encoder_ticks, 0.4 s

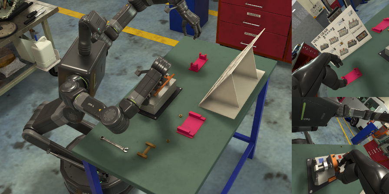R joints 109 35 -68 92 127 -92 -49, 448 -82 991, 0 0 -100, -43 90 0, 9, tips 15 30 124, 15 63 125, 7 44 74, -10 40 66, -21 39 60. L joints 141 55 -102 88 104 -75 12, 567 283 1063, 0 0 -100, -93 37 0, 46, tips 14 -16 125, 24 -76 125, 6 -77 125, -10 -40 66, -21 -39 59. Torso joints 151. Camera 797 -1372 2119, -22 71 -67, 97 23 -7
3285,2443,1270,3089,3490,1001,1493,9,15,30,124,15,63,125,7,44,74,-10,40,66,-21,39,60,3655,2671,889,3045,3230,1198,2189,46,14,-16,125,24,-76,125,6,-77,125,-10,-40,66,-21,-39,59,151

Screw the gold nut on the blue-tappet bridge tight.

3285,2443,1270,3088,3490,1001,1496,2,15,34,124,16,58,125,7,44,74,-10,40,66,-21,39,60,3655,2671,889,3045,3230,1198,2189,46,15,-16,124,24,-76,125,6,-77,125,-10,-40,66,-21,-39,59,151
